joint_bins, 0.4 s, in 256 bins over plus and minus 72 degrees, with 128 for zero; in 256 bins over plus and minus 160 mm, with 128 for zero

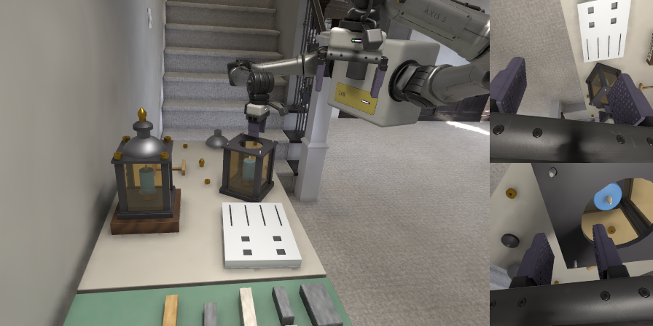R joints 76 33 -82 118 80 -96 -46, 428 -95 216, 0 0 -100, 76 64 1, 47. L joints 120 59 -97 93 107 -109 86, 498 383 483, 0 0 -100, 77 -64 0, 94. Torso joints 397. Base. Camera 950 861 603, -41 -81 -43, -90 42 7

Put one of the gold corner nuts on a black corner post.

132 126 130 99 130 128 88 116 128 128 128 128 128 128 128 255 128 128 128 128
